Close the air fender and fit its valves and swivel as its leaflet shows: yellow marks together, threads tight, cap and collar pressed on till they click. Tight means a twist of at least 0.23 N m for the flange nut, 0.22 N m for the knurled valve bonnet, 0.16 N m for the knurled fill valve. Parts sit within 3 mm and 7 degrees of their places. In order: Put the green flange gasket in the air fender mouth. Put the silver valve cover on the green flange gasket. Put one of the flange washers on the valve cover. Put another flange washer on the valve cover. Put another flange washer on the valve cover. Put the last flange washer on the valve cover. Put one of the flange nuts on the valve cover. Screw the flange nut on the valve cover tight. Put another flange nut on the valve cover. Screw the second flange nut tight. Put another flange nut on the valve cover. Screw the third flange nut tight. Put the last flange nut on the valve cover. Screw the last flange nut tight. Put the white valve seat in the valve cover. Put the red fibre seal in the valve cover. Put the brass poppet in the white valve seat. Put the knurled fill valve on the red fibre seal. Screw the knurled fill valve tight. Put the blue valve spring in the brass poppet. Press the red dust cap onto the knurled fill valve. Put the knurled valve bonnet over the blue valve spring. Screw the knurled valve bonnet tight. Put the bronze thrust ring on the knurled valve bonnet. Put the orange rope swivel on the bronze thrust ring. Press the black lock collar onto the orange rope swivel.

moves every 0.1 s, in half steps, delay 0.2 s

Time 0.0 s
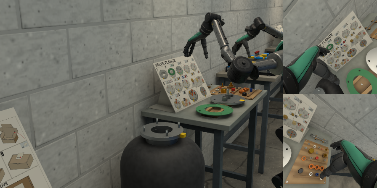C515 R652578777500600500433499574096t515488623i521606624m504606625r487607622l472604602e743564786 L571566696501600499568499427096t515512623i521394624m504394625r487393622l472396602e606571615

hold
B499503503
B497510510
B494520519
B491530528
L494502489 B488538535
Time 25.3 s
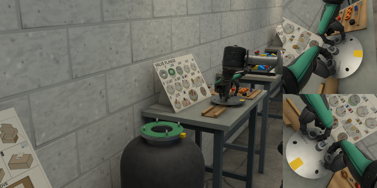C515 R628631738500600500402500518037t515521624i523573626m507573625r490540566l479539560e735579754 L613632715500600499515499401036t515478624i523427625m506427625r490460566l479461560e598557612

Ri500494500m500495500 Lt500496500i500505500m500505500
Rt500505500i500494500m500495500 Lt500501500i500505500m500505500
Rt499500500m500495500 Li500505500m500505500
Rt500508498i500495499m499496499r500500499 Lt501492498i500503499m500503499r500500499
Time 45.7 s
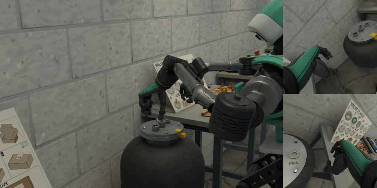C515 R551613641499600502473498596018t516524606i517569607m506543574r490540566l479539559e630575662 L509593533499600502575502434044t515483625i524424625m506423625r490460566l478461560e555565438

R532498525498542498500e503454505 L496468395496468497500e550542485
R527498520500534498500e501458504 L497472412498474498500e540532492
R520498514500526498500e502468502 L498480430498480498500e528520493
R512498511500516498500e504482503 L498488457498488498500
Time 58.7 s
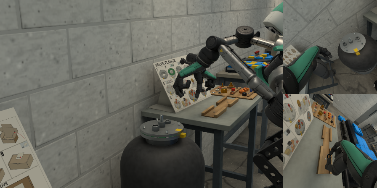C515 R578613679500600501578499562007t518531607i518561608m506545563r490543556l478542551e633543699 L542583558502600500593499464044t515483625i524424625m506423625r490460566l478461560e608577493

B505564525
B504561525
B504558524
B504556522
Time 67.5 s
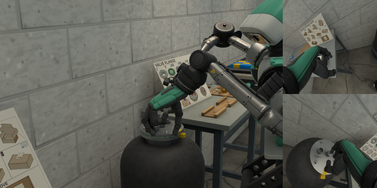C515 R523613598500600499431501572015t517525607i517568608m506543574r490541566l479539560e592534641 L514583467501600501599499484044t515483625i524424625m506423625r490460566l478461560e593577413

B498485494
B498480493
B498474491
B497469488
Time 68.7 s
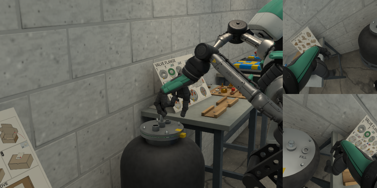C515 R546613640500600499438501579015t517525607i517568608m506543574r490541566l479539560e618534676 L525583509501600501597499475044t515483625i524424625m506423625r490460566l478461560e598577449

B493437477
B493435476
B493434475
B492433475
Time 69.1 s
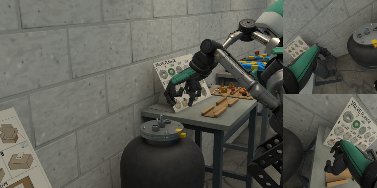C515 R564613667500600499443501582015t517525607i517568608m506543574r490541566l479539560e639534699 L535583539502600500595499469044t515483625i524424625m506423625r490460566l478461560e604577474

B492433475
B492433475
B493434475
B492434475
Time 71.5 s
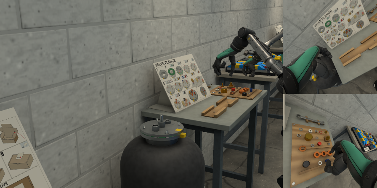C515 R664613773500600499468501595015t517525607i517568608m506543574r490541566l479539560e745534782 L599583657501600500582499443044t515483625i524424625m506423625r490460566l478461560e647577575

R485508513t500499500i500501500
R466518526t500498500i500502500
R447528542
R432534554502502500500
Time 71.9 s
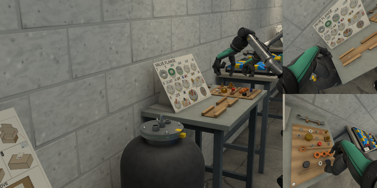C515 R663614773500600499468501595016t517525607i517568608m506543574r490541566l479539560e744534782 L599583657501600500582499443044t515483625i524424625m506423625r490460566l478461560e647577575

R424540562
R422542564
R429538559
R441530549
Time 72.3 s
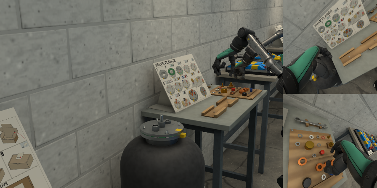C515 R650621784500600500469501595018t517524607i517570608m506543574r490541566l479539560e734540781 L599583657501600500582499443044t515483625i524424625m506423625r490460566l478461560e647577575

R459520533
R476512520
R488506510
R493502507
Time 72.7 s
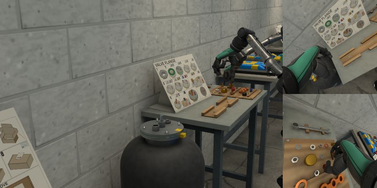C515 R637627794501600499469501595018t517524607i517570608m506543574r490541566l479539560e725548778 L599583657501600500582499443044t515483625i524424625m506423625r490460566l478461560e647577575

R497500504502502500500
hold
R500500500
hold
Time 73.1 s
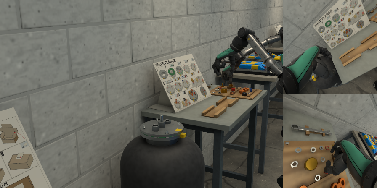C515 R635628796500600500469500595018t517524607i517570608m506543574r490541566l479539560e723549778 L599583657502600500582499443044t515483625i524424625m506423625r490460566l478461560e647577575

hold
hold
R498518498
R498538498
R498552498500500502500
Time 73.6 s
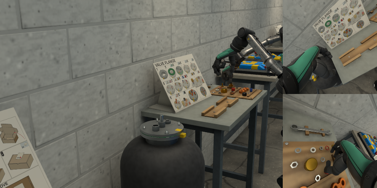C515 R635628796500600501470499595018t517524607i517570608m506543574r490541566l479539560e723549777 L599583657502600500582499443044t515483625i524424625m506423625r490460566l478461560e647577575

R498552498
R500544498
R500530500
R500514500
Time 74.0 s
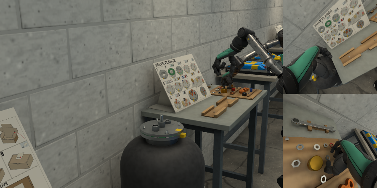C515 R635639796499600500470500595018t517524607i517570608m506543574r490541566l479539560e721554777 L599583657502600500582499443044t515483625i524424625m506423625r490460566l478461560e647577575

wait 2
Ri499500501
Rt500503500i499498501
Rt500505500i500495501
Rt501505500
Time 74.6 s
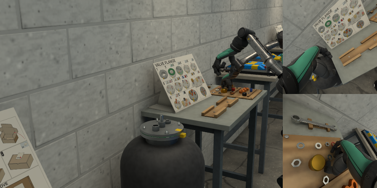C515 R635641796499600500470499595018t517524606i517570607m506543574r490541566l479539560e720556777 L599583657502600500582499443044t515483625i524424625m506423625r490460566l478461560e647577575

Ri501495500
Ri500495500
Rt500501500
Rt500502500i500496500
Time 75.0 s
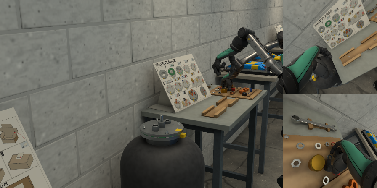C515 R635641796499600501470499595010t517529606i518565607m506543574r490541566l479539560e720556777 L599583657502600500582499443044t515483625i524424625m506423625r490460566l478461560e647577575

Rt500503500i500496500
Rt500504500i500496501
Rt500500499i500499500
Rt500503498i500497498m500500498r500500498l500501498
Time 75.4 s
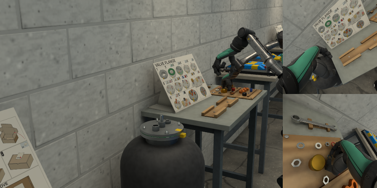C515 R635641796499600500470499595007t517530607i518561608m506543574r490541566l479539560e720556777 L599583657502600500582499443044t515483625i524424625m506423625r490460566l478461560e647577575

Rt501504498i501496498m500500497r500500497l501500497
Rt501505499i501495499m500500497
Rm500500497r500500497l501500497
R500500498t500504498m500500497r500500497
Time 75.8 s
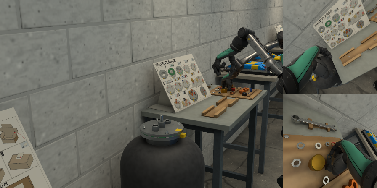C515 R635641796499600500470499595006t518531606i518561607m506543572r490541564l479539558e720556777 L599583657502600500582499443044t515483625i524424625m506423625r490460566l478461560e647577575

R500492498m500500497l500500498
R502476500m500500497r500500497l500500498e504482501
R502452500e512468502
R510434500500502500500i501495497m500500497r500500497l500501498e519460506
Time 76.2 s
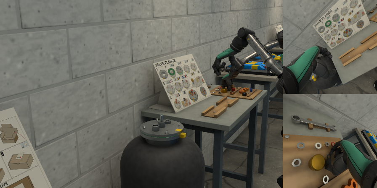C515 R635640795499600500470499595006t518531607i518561609m506543568r490540561l479539555e720556777 L599583657502600500582499443044t515483625i524424625m506423625r490460566l478461560e647577575

R541432498500508500500e538450514
R574438496498516498500e559450522 Le500500500
R596450497498522498500m500501498r499501498l500501498
R607462495498526500500
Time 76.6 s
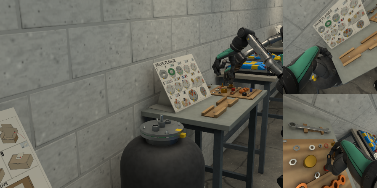C515 R640628795499600501473499596006t518531607i518561608m506543565r491540558l479540553e725548778 L599583657502600500582499443044t515483625i524424625m506423625r490460566l478461560e647577575

R611466494500526500500
R611466496500526498500m500501499r500502499l500501499
R607468495499524496500
R599470495498524498500
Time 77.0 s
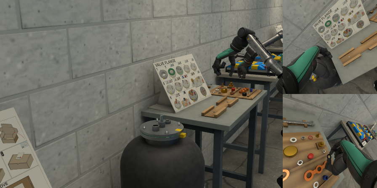C515 R662619794498600501490499600006t518531607i518561608m506544563r490541557l478541551e741540783 L599583657502600500582499443044t515483625i524424625m506423625r490460566l478461560e647577575

R580476496498520498500
R560482498498514498500
R533492498
R512498500500502498500
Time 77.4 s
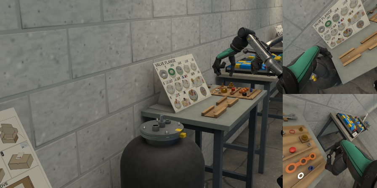C515 R680614792498600500505500600007t518531607i518561608m506545563r490543556l478542550e757537785 L599583657502600500582499443044t515483625i524424625m506423625r490460566l478461560e647577575

hold
hold
hold
hold
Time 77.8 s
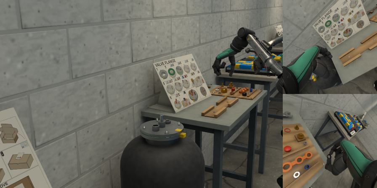C515 R683613792499600500507500600007t518531607i518561608m506545563r490543556l478542550e761537785 L599583657502600500582499443044t515483625i524424625m506423625r490460566l478461560e647577575

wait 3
B500501500
B500505502
B501510504
R498498498 B502515506
B502521507
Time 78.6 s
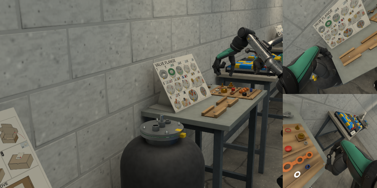C515 R682613792499600500507500600007t518531607i518561608m506545563r490543556l478542550e760537784 L599583656501600500583499444044t515483625i524424625m506423625r490460566l478461560e647577575

B502527509
B502532511
B503536513
B503541514
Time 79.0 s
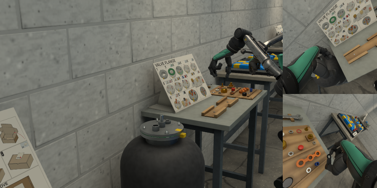C515 R672613784499600500505500600007t518531607i518561608m506545563r490543556l478542550e751537780 L592583647501600500584499445044t515483625i524424625m506423625r490460566l478461560e642577568

B504545516
B504549518
B504553519
B504557520
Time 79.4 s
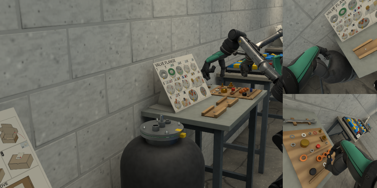C515 R654613770499600500500500600007t518531607i518561608m506545563r490543556l478542550e734537770 L580583630501600500586499449044t515483625i524424625m506423625r490460566l478461560e634577553

B504560521
B504562522
B505564523
B505566524
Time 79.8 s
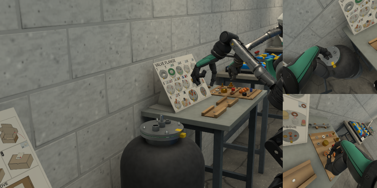C515 R630613750499600500494500600007t518531607i518561608m506545563r490543556l478542550e711537754 L564583605501600500589499454044t515483625i524424625m506423625r490460566l478461560e624577533

B505567524
B504568524
B505568524
B505568524
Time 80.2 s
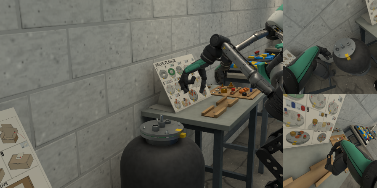C515 R605613724499600500488500599007t518531607i518561608m506545563r490543556l478542550e685537734 L548583575502600500592499460044t515483625i524424625m506423625r490460566l478461560e613577507

B505567524
B504567524
B504565523
B505563522
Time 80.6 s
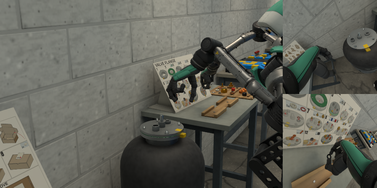C515 R580613696499600500481500598007t518531607i518561608m506545563r490543556l478542550e660537712 L535583544502600500594499467044t515483625i524424625m506423625r490460566l478461560e604577481

B505561521
B504558521
B504554520
B504551518
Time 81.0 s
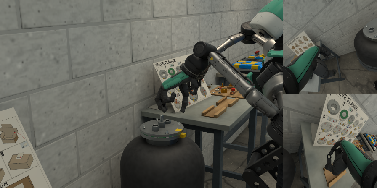C515 R560613669499600500475500597007t518531607i518561608m506545563r490543556l478542550e638537690 L524583514502600501596499473044t515483625i524424625m506423625r490460566l478461560e596577455

B504548516
B503543515
B503538514
B502534512
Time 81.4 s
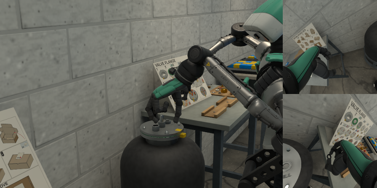C515 R544613646499600500470500595007t518531607i518561608m506545563r490543556l478542550e620537671 L516583490501600501598499478044t515483625i524424625m506423625r490460566l478461560e592577434

B502529510
B502523509
B502518507
B501513504
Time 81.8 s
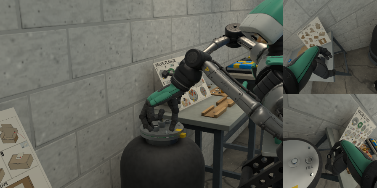C515 R535613631499600500466499594007t518531607i518561608m506545563r490543556l478542550e610537657 L512583474501600501598499481044t515483625i524424625m506423625r490460566l478461560e590577420

B501507502
Rt500503499i501494497
hold
hold
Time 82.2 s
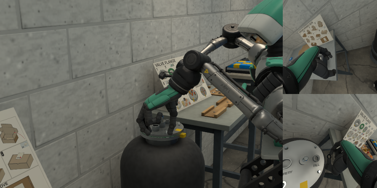C515 R532613626499600500465499594007t518531607i518561608m506545563r490543556l478542550e605537652 L511583468501600501598499482044t515483625i524424625m506423625r490460566l478461560e589577414

hold
hold
R481500504
R458502514
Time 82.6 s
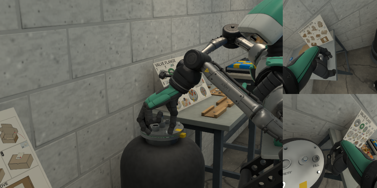C515 R532613627499600500465500594007t518531607i519560608m506545563r490543556l478542550e605537652 L511583469501600501598499482044t515483625i524424625m506423625r490460566l478461560e589577414

R436504524
R425510526500498500500
R437532520
R459552512
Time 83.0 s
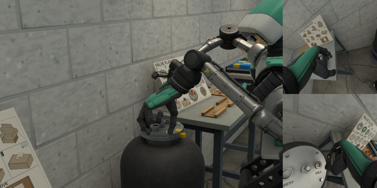C515 R522613630500600500465500594007t518531607i519560608m506545563r490543556l478542550e601538650 L511583469501600501598499482044t515483625i524424625m506423625r490460566l478461560e589577414

R482560507
R495556503
R500542500e489526502
R500526500e495526503
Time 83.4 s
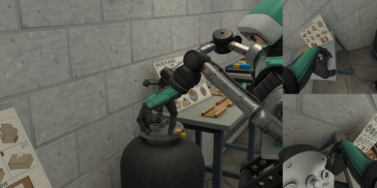C515 R515624633500600500465500594007t518531607i519560608m506545563r490543556l478542550e594542647 L511583469501600501598499482044t515483625i524424625m506423625r490460566l478461560e589577414

R500514500e497520504
R500506500
hold
R502500500
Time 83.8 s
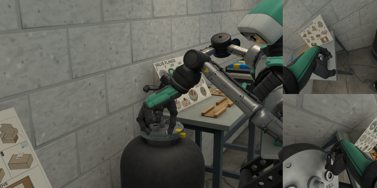C515 R515629633499600500465500594007t518531607i519560608m506545563r490543556l478542550e593547648 L511583469501600501598499482044t515483625i524424625m506423625r490460566l478461560e589577414

hold
R500500500
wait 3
R502506502
R502512502t499504497i500495497
R502514502
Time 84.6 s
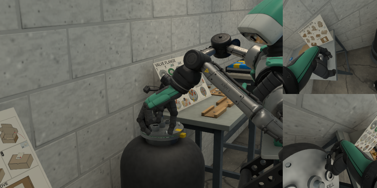C515 R515629633499600500465500594007t518531607i519560608m506545563r490543556l478542550e592548648 L511583469501600501598499482044t515483625i524424625m506423625r490460566l478461560e589577414

R500510500
R500506500
R500504500
hold
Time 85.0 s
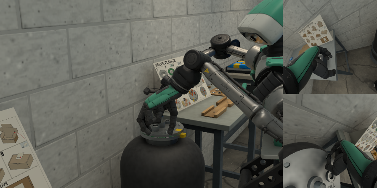C515 R515632633499600500465500594007t517531607i518561608m506545563r490543556l478542550e592549648 L511583469501600501598499482044t515483625i524424625m506423625r490460566l478461560e589577414

hold
R502506500
R502512500
hold
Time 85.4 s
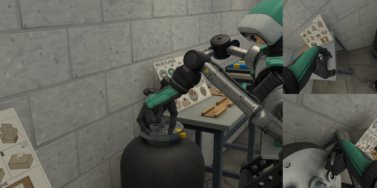C515 R515632633499600500465500594007t517531607i518561608m506545563r490543556l478542550e592549648 L511583469501600501598499482044t515483625i524424625m506423625r490460566l478461560e589577414

hold
hold
Rt500503498i501496498
Rt500501499i500499499
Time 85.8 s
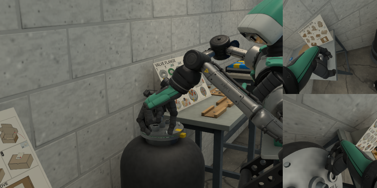C515 R515634633499600500465500594007t518531607i518561608m506545563r490543556l478542550e592550647 L511583469501600501598499482044t515483625i524424625m506423625r490460566l478461560e589577414

Rt500499500i500501500
Rt500498500
Rt500497500i500502500
Rt499494500i499506500m500499504r500500503l500499503
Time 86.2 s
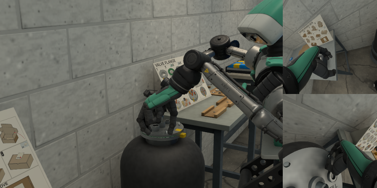C515 R515634633499600500465500594007t518531607i518561607m506545563r490543556l478542550e592550647 L511583469501600501598499482044t515483625i524424625m506423625r490460566l478461560e589577414

Rt499496500i499506500m500499506r500499504
Rm500500506r500498507l501498506
Rm500500506l500499503
Rm500500505r500500503
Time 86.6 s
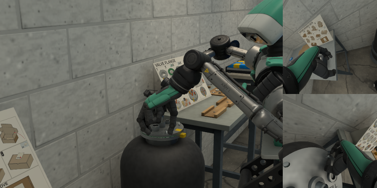C515 R515634633499600500465500594014t517526607i517566608m506544566r490542558l478541553e592550648 L511583469501600501598499482044t515483625i524424625m506423625r490460566l478461560e589577414

R500496500m500499504r500500502l501499503
R500484500r500500502
R500470500m500500502
R500448498m500500501r500500502l500500502
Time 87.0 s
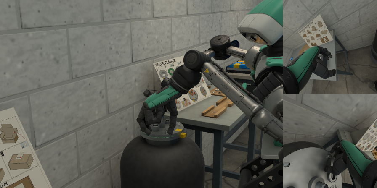C515 R515634633499600500465500594015t517525607i517568608m506544573r490541563l478540556e592549648 L511583469501600501598499482044t515483625i524424625m506423625r490460566l478461560e589577414

R502430498r500499501
R511416496500494498500
R525418489500484498500
R551448478500466498500
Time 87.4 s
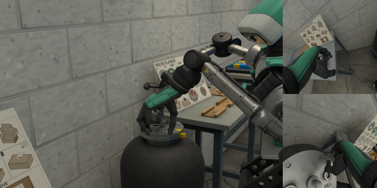C515 R515624633499600500465499594015t517525607i517568608m506544574r490541566l479539560e594546648 L511583469501600501598499482044t515483625i524424625m506423625r490460566l478461560e589577414

R571480469498452500500
R569498471498454500500e578502536
R551500478500466500500
R527502487500482498500
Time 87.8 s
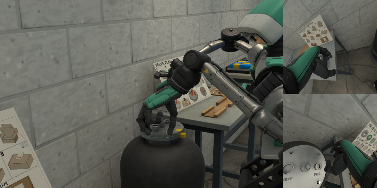C515 R524613629500600500445500584015t517525607i517568608m506543574r490540566l479539560e607542654 L511583469501600501598499482044t515483625i524424625m506423625r490460566l478461560e589577414

R509502494
hold
hold
hold
